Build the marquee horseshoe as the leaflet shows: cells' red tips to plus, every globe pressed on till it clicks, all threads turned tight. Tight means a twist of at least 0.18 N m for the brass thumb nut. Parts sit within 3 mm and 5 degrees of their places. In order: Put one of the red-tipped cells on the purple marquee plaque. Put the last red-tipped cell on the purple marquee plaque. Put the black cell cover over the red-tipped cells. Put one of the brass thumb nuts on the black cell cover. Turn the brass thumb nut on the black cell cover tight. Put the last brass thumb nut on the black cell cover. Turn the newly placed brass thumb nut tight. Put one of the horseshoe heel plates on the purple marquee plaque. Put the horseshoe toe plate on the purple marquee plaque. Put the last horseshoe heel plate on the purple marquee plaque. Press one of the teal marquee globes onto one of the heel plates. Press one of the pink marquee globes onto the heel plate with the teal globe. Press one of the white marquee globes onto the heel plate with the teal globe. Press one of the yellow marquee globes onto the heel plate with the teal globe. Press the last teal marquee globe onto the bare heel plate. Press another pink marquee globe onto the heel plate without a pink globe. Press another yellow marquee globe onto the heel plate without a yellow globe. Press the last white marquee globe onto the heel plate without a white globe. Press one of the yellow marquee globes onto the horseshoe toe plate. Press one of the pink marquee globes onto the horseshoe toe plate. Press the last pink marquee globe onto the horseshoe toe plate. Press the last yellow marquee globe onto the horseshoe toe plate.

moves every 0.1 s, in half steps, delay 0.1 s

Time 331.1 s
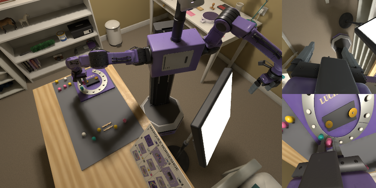C556 R382743447501600500597499523024e441645406 L666693385500600500402500481094e604615436

R418524589
R436540570
R455548547
R475546524
R487534510
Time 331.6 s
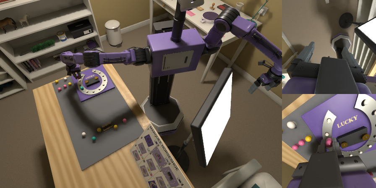C556 R367749464501600500597499523024e428657420 L666693385500600500402500481094e604615436

R496520503
hold
hold
hold
hold
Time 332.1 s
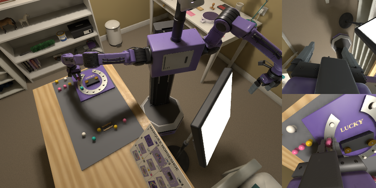C556 R365753465500600500597500523024e426660421 L666693385500600500402500481094e604615436

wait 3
R500502498498500500500
R500506498
R500512500
R500518500
R502520500
R500522500
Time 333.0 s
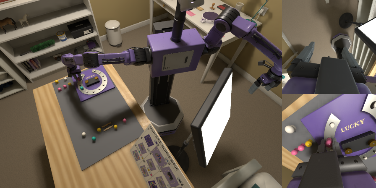C556 R365755465500600499597500523024e426661422 L666693385500600500402500481094e604615436

R500524500
R500520498
R500522498
hold
hold
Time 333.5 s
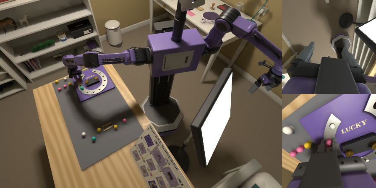C556 R365757465499600500597501523024e425662423 L667694385499600500402499481094e604615436

R500512498
R500502498
R500498498
R500496498
R500494498500500500500
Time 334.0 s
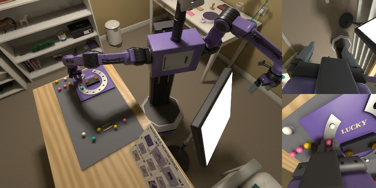C556 R365757465500600500597500523024e425662422 L666693385500600500402500481094e604615436

hold
hold
hold
R502498500
hold
hold
hold
R500498500500500500500
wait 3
R500500500500500500514
hold
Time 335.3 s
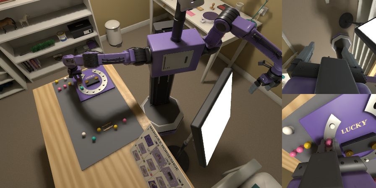C556 R365757465499600499597501523024e425662422 L666693385500600500402500481094e604615436

R502500500
hold
R502496500
R500482500
R499466496
R502448488
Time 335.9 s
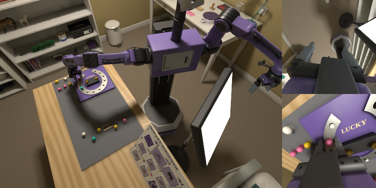C556 R365756465499600499597501523038e426661422 L666693385500600500402500481094e604615436

R508442471502500498503
R517448439
R526462405
R533480382500500500500
R537490369
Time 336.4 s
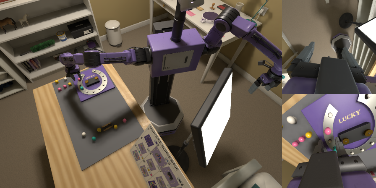C556 R367746457500600500597500523041e431654416 L666693385500600500402500481094e604615436

R538496365
R538498365e555478439
R538500365e556484443
R536500365e554490445
R536500365e553492451
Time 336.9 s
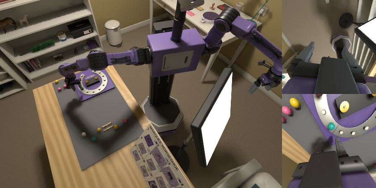C556 R374745432499600500597501523041e443647403 L666693385500600500402500481094e604615436

R536500365e552494456
R538500365e550498458
R538500365e549502460
R538498365e547506463
R538500365e543512465
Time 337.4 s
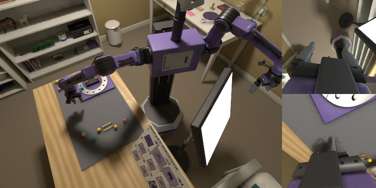C556 R382745401500600500597500523041e454646393 L666693385500600500402500481094e604615436

R536500363e540516468
R536500365e536520468
R536500365e532524471
R537502367e526528474
R535512373e518536475
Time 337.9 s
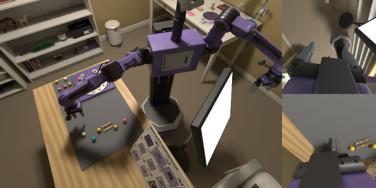C556 R389745375500600500597500523041e462649386 L666693385500600500402500481094e604615436

R533524384e511542478
R527540409e501546482
R517548437e496548484
R509544466
R504534485
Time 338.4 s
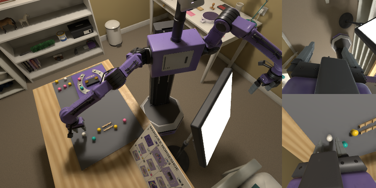C556 R396749351500600500597500523041e464658382 L666694385500600500402500481094e604615436

hold
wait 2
R500500500
hold
hold
R500510500
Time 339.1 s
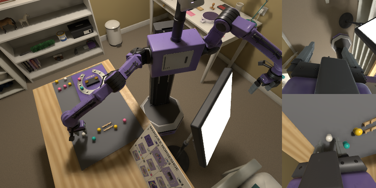C556 R396755348500600500597500523041e464661381 L666693385500600500402500481094e604615436

R500522502
R500534502
R498540502
R500536500
R500526500
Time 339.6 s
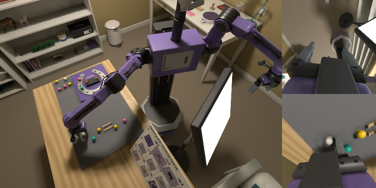C556 R396760348500600500597500523041e463664381 L666693385500600500402500481094e604615436

R500514500
hold
hold
hold
R500500500500500498460
hold
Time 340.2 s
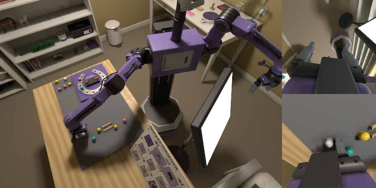C556 R396763348500600500597500523041e462666380 L666693385500600500402500481094e604615436

hold
hold
hold
hold
R500486500
R500468502
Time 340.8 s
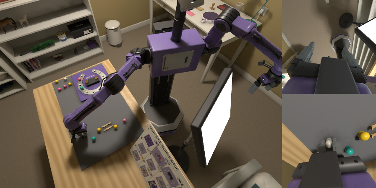C556 R396763348501600500597500523024e461666381 L666693385500600500402500481094e604615436

R499436506
R497412519
R491404546e518432513
R483416577502500500500
R476444607
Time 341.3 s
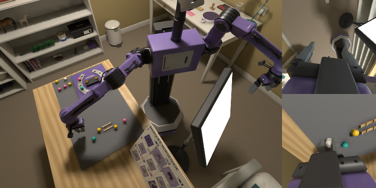C556 R395748352500600499597500523024e463657382 L666694385500600500402500481094e604615436

R470470626502500500500
R468490638e482462527
R467498641e476472526
R467500643e470478529
R469500640e466482531
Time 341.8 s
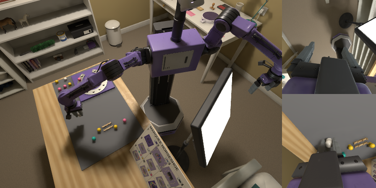C556 R389743379500600500597500523024e462647388 L666693385500600500402500481094e604615436

R469500640e461484534
R469500640e457488537
R469500640e453492539
R469500640e452498542
R469500640e450502544
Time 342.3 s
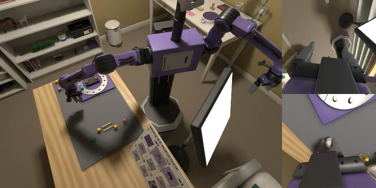C556 R382743408501600500597500523024e453644395 L666693385500600500402500481094e604615436

R469500640e446506547
R469500640e445512549
R469500640e443516553
R469502640e444522555
R469502640e444526559
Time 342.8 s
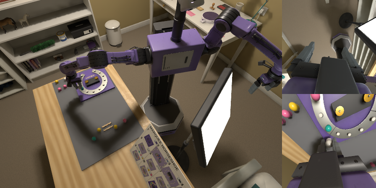C556 R376743437501600500597499523024e442645405 L666693385500600500402500481094e604615436

R469502640e445534561
R469502640
R470510634
R472522626
R478538598
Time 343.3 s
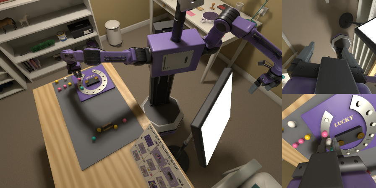C556 R369744466501600500597499523024e430652419 L666693385500600500402500481094e604615436

R484548569e469564533
R492546538e480554515
R495536519e489536508
R499522506
hold
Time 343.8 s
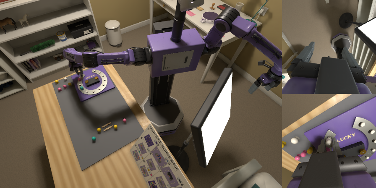C556 R367752478501600500597499524024e424664426 L666693385500600500402500481094e604615436

hold
hold
hold
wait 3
R502502500
R502508500500500502500
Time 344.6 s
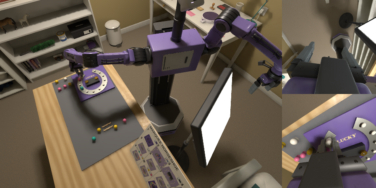C556 R367753478500600500597500523024e424664426 L666693385500600500402500481094e604615436

R502514500
R500518500
R500520500
R500520500
R500520500
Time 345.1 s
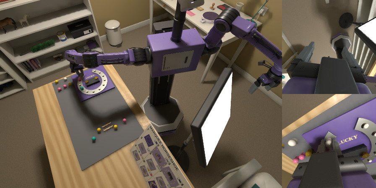C556 R367756478500600500597500523024e423665427 L666693385500600500402500481094e604615436

R500518500
R500522500
R500524500
R500520498
R500512498
R500502498
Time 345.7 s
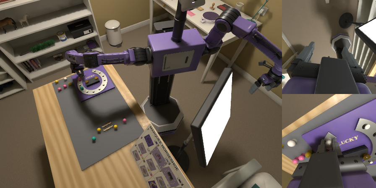C556 R367757478499600500597501524024e423666427 L667694385499600500402499481094e604615436

R500498498
R500496500
hold
hold
hold
R500496500500500498514
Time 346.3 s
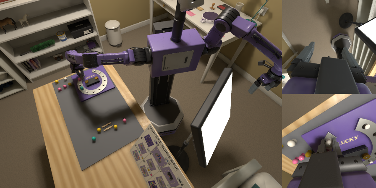C556 R367757478499600500597501524024e423666427 L666693385500600500402500481094e604615436

hold
hold
hold
R500492500
R500480500
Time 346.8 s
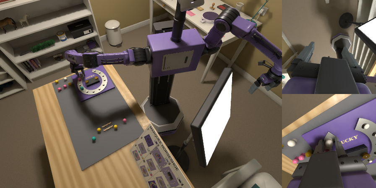C556 R367757478500600500597500524038e423666427 L666693385500600500402500481094e604615436

R503462493
R508446485500498500500
R518442461500492500503
R534452428500484500500
R546470400500476500500
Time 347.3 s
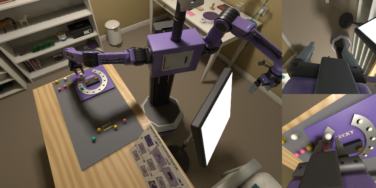C556 R368748474500600500597500526041e425661424 L666693385500600500402500481094e604615436

R555484380500464498500
R559494372500456498500
R561498369500452498500
R561500369500450498500e571458433
R561500369500448498500e573464436
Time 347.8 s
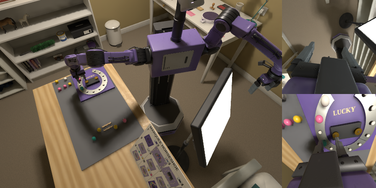C556 R379745449499600500586501551041e437647410 L666693385500600500402500481094e604615436

R559500370500448500500e574470442
R559502370500450500500e575472450
R559500372500450498500e576474454
R561500371500450498500e575478458
R559500372500450498500e573482463
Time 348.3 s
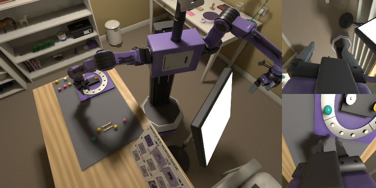C556 R391745422499600500562500578041e453641398 L666693385500600500402500481094e604615436

R559500372500450498500e572486467
R559500372500450500500e570490471
R559500372500450500500e567494474
R559500372498450500500e563496476
R559498372498450498500e559502477
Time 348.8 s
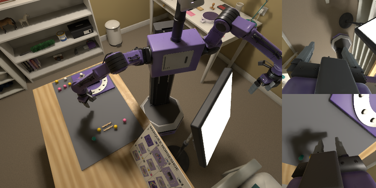C556 R404745395499600500530500595041e468638390 L666693385500600500402500481094e604615436

R559500372500450498500
R559500372500450498500
R558506376500454500500
R555516380500462500500
R547530398498472500500e525532476
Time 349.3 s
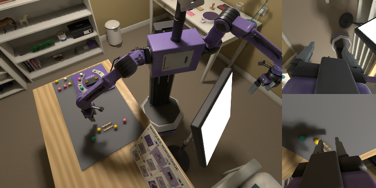C556 R414745371500600500498500600041e480639386 L666693385500600500402500481094e604615436

R535544424
R523548452498492498500
R510542474
R504528489
hold
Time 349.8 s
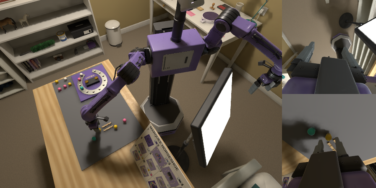C556 R422754356500600500486500599041e482646381 L666693385500600500402500481094e604615436

hold
hold
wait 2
R500510500
R500522500502500502500
R500534500
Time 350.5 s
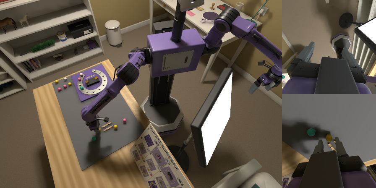C556 R422755355500600500486500599041e481647381 L666693385500600500402500481094e604615436

R498540500
R498536500
R500526500
R500514502
R500506500
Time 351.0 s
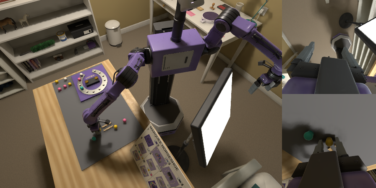C556 R421762355499600501485499599041e480651379 L666693385500600500402500481094e604615436

hold
hold
hold
R500500500500500500460
hold
hold
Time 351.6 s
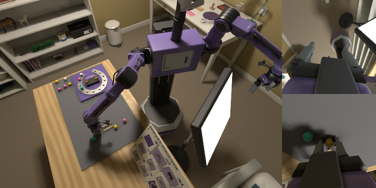C556 R421763355499600501486499599040e479652379 L666693385500600500402500481094e604615436

hold
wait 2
R500484500
R500466502e511480506
R497434507e518462513
R491412518e519448521
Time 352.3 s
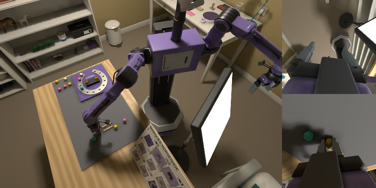C556 R421762355499600501485499599024e480650379 L666693385500600500402500481094e604615436

R476406544e508442529
R460420573e493446533
R446446599e473456532
R436472615e456468531
R432490624e444478529
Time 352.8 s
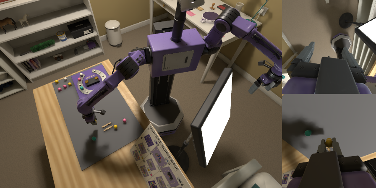C556 R416744365499600500485500599024e481640385 L666694385500600500402500481094e604615436

R430498628e438486530
R430498628500500500500e434492530
R430500628e430496533
R430500628e428500535
R430500628e427504539
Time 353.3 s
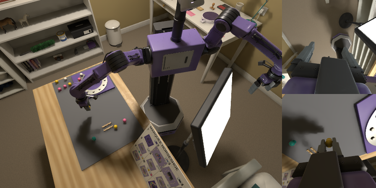C556 R403743389500600500485500599024e468636392 L666694385500600500402500481094e604615436

R430500628e427508541
R430500628e426512546
R430500628e426516548
R430500628e427522550
R430500628
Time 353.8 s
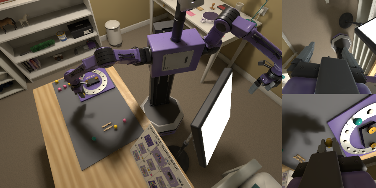C556 R387743418500600500485500599024e452638401 L666693385500600500402500481094e604615436

R430502626
R433510621
R438522613
R451538590
R465548564
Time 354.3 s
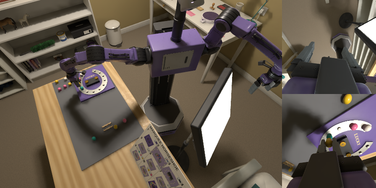C556 R373744444500600500485500599024e437644413 L666693385500600500402500481094e604615436

R479546536
R490536516
R497520505
hold
R500502500
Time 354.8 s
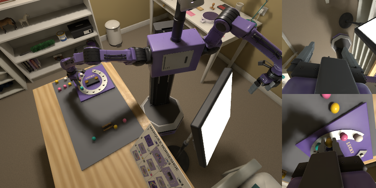C556 R368753453500600500485500599024e430652419 L666693385500600500402500481094e604615436

hold
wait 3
R502502500
R502504500
R502510500
R500514500
